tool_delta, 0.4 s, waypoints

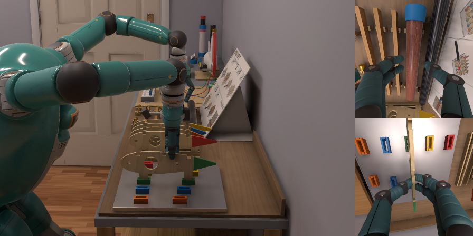R -9 514 1357, 0 99 12, 1 -12 99, 0, tips 0 -9 144, 12 7 146, -12 7 146. L 11 533 2007, 3 100 0, 100 -3 1, 42, tips 0 30 146, 12 -29 147, -12 -29 147. Base. Camera 628, 0 29 96, 100 -1 0

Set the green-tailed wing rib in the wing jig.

R500499510501502500500t500528482i500478488m500478488 L500500500500500500499t500500500i500500500m500500500 B500499500
